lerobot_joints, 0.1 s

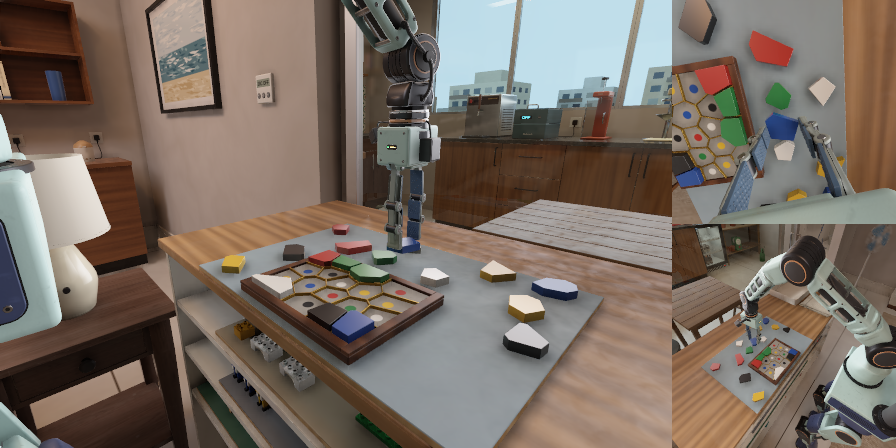R joints -19 51 -22 90 25 43 70, 582 39 79, 1 0 -100, 99 12 1, 51. Torso joints 416. Base. Camera 105 -328 271, 62 73 -29, 76 -66 -2
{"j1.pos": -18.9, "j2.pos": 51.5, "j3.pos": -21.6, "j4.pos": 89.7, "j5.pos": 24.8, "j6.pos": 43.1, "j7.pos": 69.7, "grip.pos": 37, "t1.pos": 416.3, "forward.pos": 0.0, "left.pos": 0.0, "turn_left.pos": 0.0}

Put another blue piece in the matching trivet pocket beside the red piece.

{"j1.pos": -18.3, "j2.pos": 48.1, "j3.pos": -17.3, "j4.pos": 95.0, "j5.pos": 20.2, "j6.pos": 39.9, "j7.pos": 55.8, "grip.pos": 31, "t1.pos": 416.3, "forward.pos": -0.1, "left.pos": 0.0, "turn_left.pos": 0.0}
